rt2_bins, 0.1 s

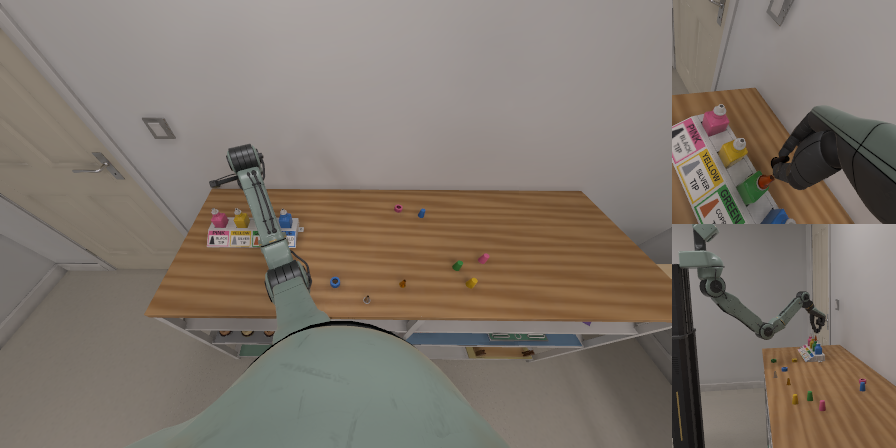R 689 362 182, 0 -1 -100, 87 49 0, 1, tips 19 44 149, 21 74 150, 8 54 76, -13 51 67. Base. Head 5 50. Camera 107 7 758, 64 5 -77, 8 -100 0

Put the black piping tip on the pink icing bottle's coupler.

0 125 143 127 128 128 128 255 128 128 128 128 128 128 128 128 128 128 128 128 128 128 128 128 128
